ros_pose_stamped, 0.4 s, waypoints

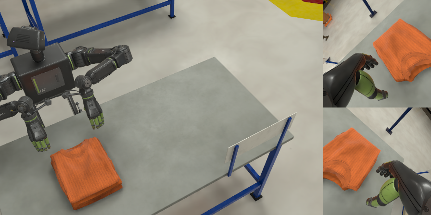R 462 -149 264, -20 0 -98, 98 0 -20, 79, tips 15 0 124, 21 94 126, 3 93 125, -13 94 121, -27 93 108. L 461 105 262, -21 1 -98, -98 6 21, 79, tips 15 1 124, 22 -93 125, 3 -94 125, -13 -95 122, -28 -96 107. Base. Camera 1641 -138 1721, -56 31 -77, 50 87 -1
right_pose: {position: {x: 0.4615, y: -0.1485, z: 0.2645}, orientation: {x: -0.703, y: -0.704, z: 0.072, w: 0.071}}
right_gripper: {position: 0.0790}
right_thumb: {thumb_x: 0.0148, thumb_y: -0.0004, thumb_z: 0.1244}
right_index: {index_x: 0.0210, index_y: 0.0938, index_z: 0.1255}
right_middle: {middle_x: 0.0035, middle_y: 0.0934, middle_z: 0.1252}
right_ring: {ring_x: -0.0129, ring_y: 0.0942, ring_z: 0.1215}
right_little: {little_x: -0.0272, little_y: 0.0933, little_z: 0.1077}
left_pose: {position: {x: 0.4613, y: 0.1048, z: 0.2620}, orientation: {x: 0.682, y: -0.723, z: -0.078, w: 0.074}}
left_gripper: {position: 0.0793}
left_thumb: {thumb_x: 0.0149, thumb_y: 0.0008, thumb_z: 0.1241}
left_index: {index_x: 0.0215, index_y: -0.0935, index_z: 0.1255}
left_middle: {middle_x: 0.0035, middle_y: -0.0935, middle_z: 0.1252}
left_ring: {ring_x: -0.0126, ring_y: -0.0947, ring_z: 0.1218}
left_little: {little_x: -0.0282, little_y: -0.0958, little_z: 0.1067}
base: {forward: 0.0000, left: 0.0000, turn_left: 0.000}

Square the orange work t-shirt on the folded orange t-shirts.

finished: true
